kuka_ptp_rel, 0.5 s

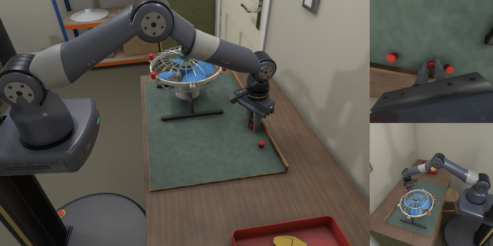R joints -8 74 40 0 65 -30, 692 87 847, 0 1 -100, -61 80 0, 18. Torso joints 553. Base. Camera 474 -633 1465, -1 77 -64, 100 -2 -4

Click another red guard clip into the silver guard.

PTP_REL {A1 -1.45, A2 -5.16, A3 1.81, A4 -0.02, A5 3.33, A6 1.48}
GRIP(0.4)
